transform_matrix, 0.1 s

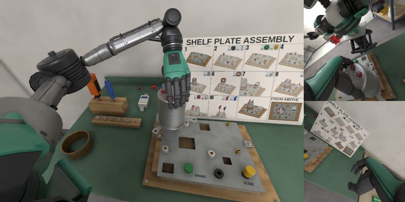R 431 -333 331, 0 0 -100, 94 34 0, 31, tips 15 24 124, 24 70 126, 6 70 125, -10 40 66, -22 39 59. L 447 213 222, 0 0 -100, 80 60 0, 93, tips 14 8 124, 21 -101 126, 4 -101 125, -12 -98 122, -28 -97 106. Base. Head 34 33. Camera 136 50 490, 61 47 -64, 56 -83 -8
right matrix: -0.338 0.941 -0.001 0.431 0.941 0.338 -0.003 -0.333 -0.003 -0.002 -1.000 0.331; gripper: 0.031; thumb: 0.015 0.024 0.124; index: 0.024 0.070 0.126; middle: 0.006 0.070 0.125; ring: -0.010 0.040 0.066; little: -0.022 0.039 0.059
left matrix: -0.602 0.798 -0.001 0.447 0.798 0.602 0.004 0.213 0.004 0.001 -1.000 0.222; gripper: 0.093; thumb: 0.014 0.008 0.124; index: 0.021 -0.101 0.126; middle: 0.004 -0.101 0.125; ring: -0.012 -0.098 0.122; little: -0.028 -0.097 0.106
base: 0.000 0.000 0.000
head: 0.600 0.579

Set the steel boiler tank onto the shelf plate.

right matrix: -0.338 0.941 -0.001 0.431 0.941 0.338 -0.003 -0.333 -0.003 -0.002 -1.000 0.332; thumb: 0.015 0.023 0.124; little: -0.021 0.039 0.059
left matrix: -0.462 0.887 0.000 0.436 0.887 0.462 0.004 0.183 0.003 0.002 -1.000 0.224; gripper: 0.078; thumb: 0.015 -0.044 0.123; index: 0.020 -0.072 0.129; middle: 0.005 -0.083 0.125; ring: -0.011 -0.089 0.123
